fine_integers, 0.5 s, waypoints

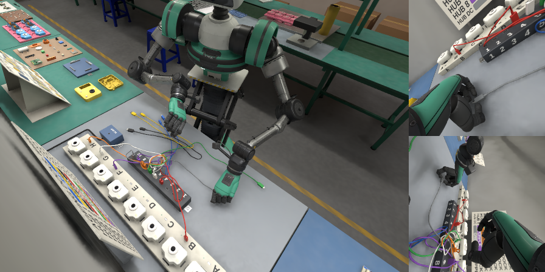R 499 15 161, 69 -23 -68, 55 78 29, 14, tips 17 27 107, 17 67 107, 6 43 75, -10 40 66, -21 39 59. L 562 278 -5, 0 1 -100, -99 13 0, 9, tips 18 -30 106, 18 -64 107, 6 -43 74, -10 -40 66, -22 -39 60. Base. Camera 971 359 796, -62 -25 -74, -44 90 6
49902,1469,16093,8319,21706,383,1371,1747,2654,10652,1735,6701,10747,644,4348,7477,-992,4049,6581,-2114,3906,5928,56158,27804,-474,-20698,23559,142,900,1772,-2966,10623,1809,-6420,10703,636,-4313,7427,-985,-4025,6597,-2157,-3901,6005,0,0,0

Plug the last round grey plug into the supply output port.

49944,1476,16052,8319,21712,378,1412,1745,2665,10647,1741,6731,10752,642,4366,7504,-997,4043,6610,-2087,3907,5927,56090,27779,-759,-20714,23579,200,179,1752,-3460,10616,1781,-5897,10810,633,-4318,7441,-988,-4025,6516,-2140,-3903,6016,-1,-4,0
